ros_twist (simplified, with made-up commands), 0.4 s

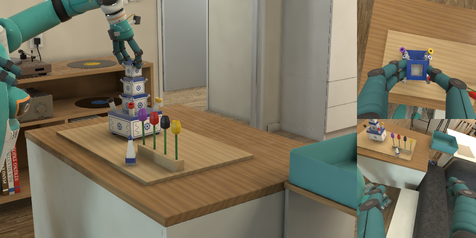R 155 -406 334, 69 31 -66, 56 -79 22, 126, tips 0 -75 146, 12 74 147, -12 74 147. L 501 241 245, 30 17 -94, 50 -86 0, 33, tips 0 26 145, 12 -24 146, -12 -24 147. Base. Camera 292 -1537 537, 19 95 -26, 98 -20 -2

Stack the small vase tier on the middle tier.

right_twist: {linear: {x: 0.000, y: 0.000, z: 0.000}, angular: {x: 0.00, y: 0.00, z: 0.00}}
right_gripper: {position: 0.126}
right_thumb: {thumb_x: 0.000, thumb_y: 0.000, thumb_z: 0.000}
right_index: {index_x: 0.000, index_y: 0.000, index_z: 0.000}
right_middle: {middle_x: 0.000, middle_y: 0.000, middle_z: 0.000}
left_twist: {linear: {x: 0.001, y: -0.002, z: -0.010}, angular: {x: 0.00, y: 0.00, z: 0.00}}
left_gripper: {position: 0.018}
left_thumb: {thumb_x: 0.000, thumb_y: 0.008, thumb_z: 0.003}
left_index: {index_x: 0.000, index_y: -0.006, index_z: 0.002}
left_middle: {middle_x: 0.000, middle_y: -0.005, middle_z: 0.004}
cmd_vel: {linear: {x: 0.000, y: 0.000}, angular: {z: 0.000}}
